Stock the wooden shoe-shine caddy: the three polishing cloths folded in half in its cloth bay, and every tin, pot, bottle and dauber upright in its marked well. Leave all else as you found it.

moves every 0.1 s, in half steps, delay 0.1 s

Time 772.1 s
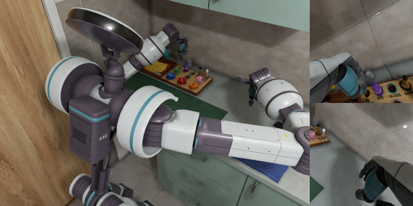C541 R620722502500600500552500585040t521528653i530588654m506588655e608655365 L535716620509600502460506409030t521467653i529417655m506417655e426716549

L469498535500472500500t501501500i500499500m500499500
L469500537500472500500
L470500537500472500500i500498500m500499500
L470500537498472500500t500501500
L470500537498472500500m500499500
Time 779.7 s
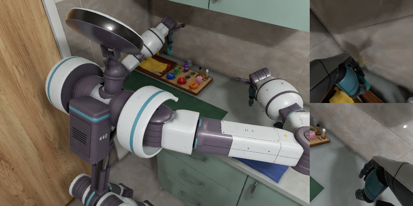C541 R620722502500600500552500585040t521528653i530588654m506588655e608656365 L514714647509600503526500403021t521466653i530423655m506426654e433707553

L531488463498538500500t501492498i499505498
L533488466498536500500t501491498m500503499
L533494466498536500500
L531494465498534498500i500506499e488504500
L529498465498530498500
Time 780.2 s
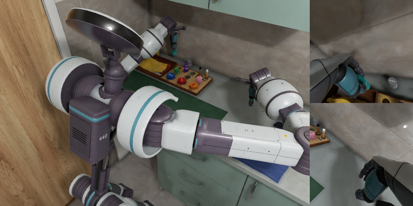C541 R620722502500600500552500585040t521528653i530588654m506588655e608656365 L523712637509600499492500400021t521465653i530422654m505426654e430709552

L529496467500528498500
L531500467498528500500t501493498i499505498m501502499
L531498467498530500500t501492498
L531498467498530500500i499506498
L531498467500528500500
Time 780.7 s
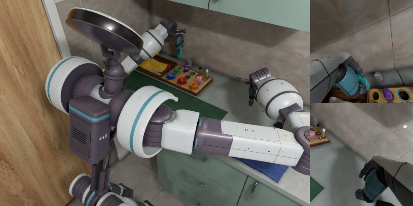C541 R620722502500600500552500585040t521528653i530588654m506588655e608655365 L532711626509600496463500407021t521466653i530422654m506426654e429710552

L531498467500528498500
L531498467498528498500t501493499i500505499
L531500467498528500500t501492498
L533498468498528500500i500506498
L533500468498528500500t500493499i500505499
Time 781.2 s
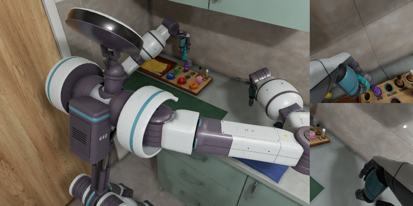C541 R620722502500600500552500585040t521528653i530588654m506588655e608655365 L540711617507600494440500420021t521465653i530422655m506425654e431711551

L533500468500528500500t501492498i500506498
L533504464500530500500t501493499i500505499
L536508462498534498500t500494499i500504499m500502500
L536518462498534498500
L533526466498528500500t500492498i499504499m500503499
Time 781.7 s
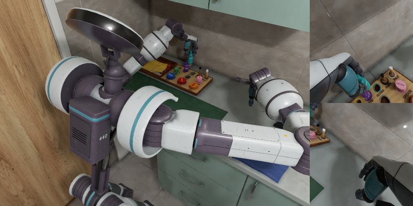C541 R620722502500600500552500585040t521528653i530588654m506588655e608655365 L550713607506600492419500441022t521466653i530423655m506425655e435711550

L523532478498518500500t501493499
L510534492500508500500
L500538498
L498542500t500494498i500504499m500502499
L500542500
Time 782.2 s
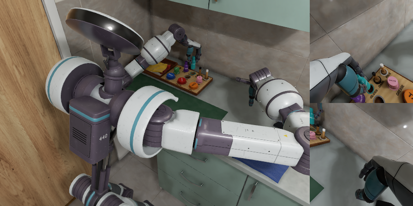C541 R620722502500600500552500585040t521528653i530588654m506588655e608655365 L553723604505600492414499449022t522466654i530423655m506425654e435714547

L500538500
L500532500500500498500
L500526500
L500514500
L500506500
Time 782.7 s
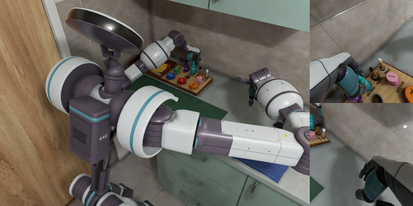C541 R620722502500600500552500585040t521528653i530588654m506588655e608656365 L553730604505600492414500449022t521466653i530423655m506425654e434718545

L500504500
hold
hold
L502500498504500499500
L504500499511500498500
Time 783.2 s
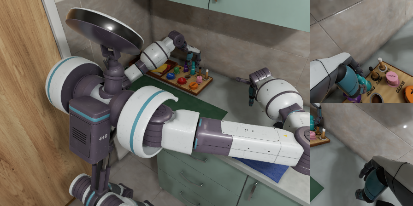C541 R620722502500600500552500585040t521528653i530588654m506588655e608655365 L553731604505600492414501449022t521466653i530423655m506425654e434718545

L502502498
hold
L500504500
L500508502
L500508500
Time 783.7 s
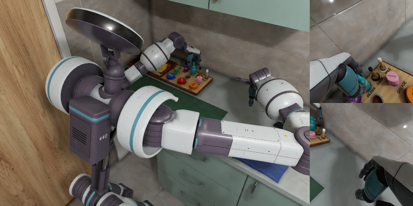C541 R620722502500600500552500585040t521528653i530588654m506588655e608655365 L553732604506600496414503449022t521466653i530423655m506425654e433719544

L500506500
L500506500e495498503
L500506500
hold
hold
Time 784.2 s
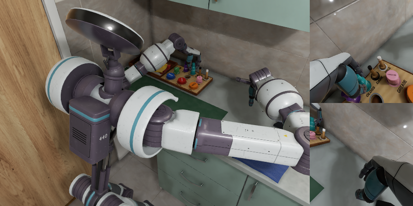C541 R620722502500600500552500585040t521528653i530588654m506588655e608655365 L553733604506600496414503449022t521466653i530423655m506425654e432719545

L500500500
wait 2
L500502500
L500504500
L500506500
L500506500t499496499i500503499
Lt500499500i500501500m500501500
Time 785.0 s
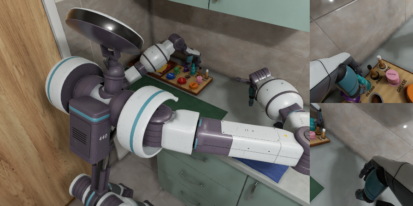C541 R620722502500600500552500585040t521528653i530588654m506588655e608655365 L553735604506600496414503449022t521466653i530423655m506425654e432720544

Lt500501500i500499500m500499500
L500502500
Lt500501500i500499500m500498500
Li500498500
Lt500503500i500496500m500497500
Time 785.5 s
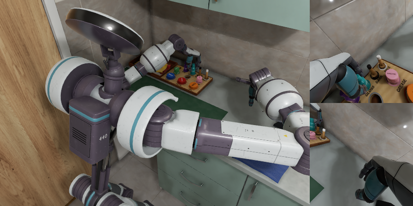C541 R620722502500600500552500585040t521528653i530588654m506588655e608656365 L553735604506600496414503449025t521468653i530422655m506424654e432720544

Lt500506500i500492500m500491500
Lm500490500
Lt500503500
Lt500499500
Lt500498500
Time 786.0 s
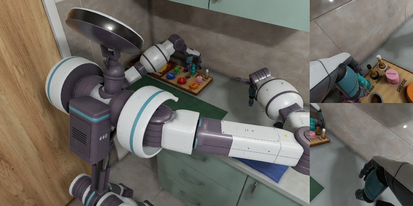C541 R620722502500600500552500585040t521528653i530588654m506588655e608655365 L553735604506600496414503449039t521473653i530414655m506414654e432720544

hold
hold
L500488500
L500476500
L500464500
L500460498
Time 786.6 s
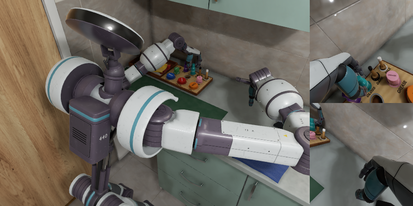C541 R620722502500600500552500585040t521528653i530588654m506588655e608655365 L553731604506600496414504449038t521471653i530413655m506413654e432719545

L500450500
L500444502
L495454503500498500500
L491474506500494500500
L479486516500488500500
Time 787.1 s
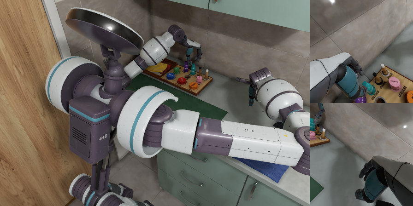C541 R620723502500600500552500585040t521528653i530588654m506588655e608656365 L552719605506600496415504447038t521471653i530413655m506413654e434714548

L468486527498482498500
L457488533498474498500
L450490539498470498500
L443492542498466498500
L443496544498464498500
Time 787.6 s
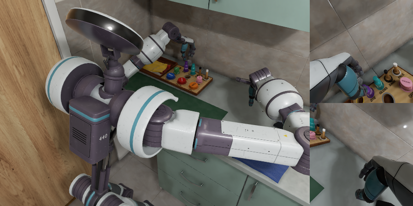C541 R620722502500600500552500585040t521528653i530588654m506588655e608655365 L541716614510599497431504428038t521471653i530413655m506413654e427715549

L443496544500464498500
L443496544500464498500
L450500539498466498500
L454500536498470498500
L459500533500472498500
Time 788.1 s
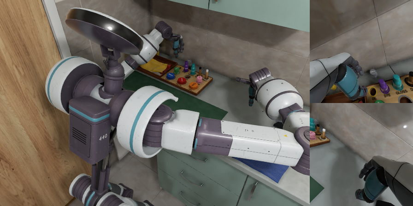C541 R620722502500600500552500585040t521528653i530588654m506588655e608655365 L526715626514599499457505410038t521471653i530413655m506413654e421717549

L461500533500472498500
L465500532500472500500e491496504
L465500532500472500500
L467500532500472498500
L467500532498472498500
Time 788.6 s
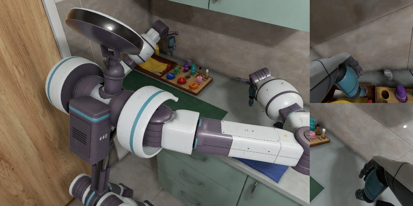C541 R620722502500600500552500585040t521528653i530588654m506588655e608656365 L516715635516599502483505402038t521471653i530413655m506413654e419717549

L469500533498472498500
L469500535500472498500
L469500535500472500500
L469500537500472500500
L468500539500472498500
